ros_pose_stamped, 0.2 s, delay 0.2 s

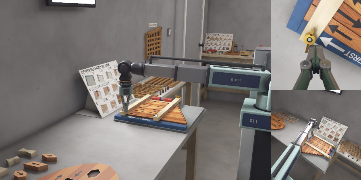R 223 -705 941, -1 0 -100, -55 83 0, 0. Base. Camera 1554 -30 1440, -88 -41 -26, -42 91 0
pose: {position: {x: 0.2225, y: -0.7054, z: 0.9413}, orientation: {x: 0.287, y: -0.958, z: 0.000, w: 0.003}}
gripper: {position: 0.0000}
base: {forward: 0.0000, left: 0.0000, turn_left: 0.000}

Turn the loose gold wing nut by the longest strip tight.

pose: {position: {x: 0.2171, y: -0.7495, z: 0.9405}, orientation: {x: 0.288, y: -0.958, z: 0.001, w: 0.001}}
base: {forward: -0.0001, left: 0.0000, turn_left: 0.000}
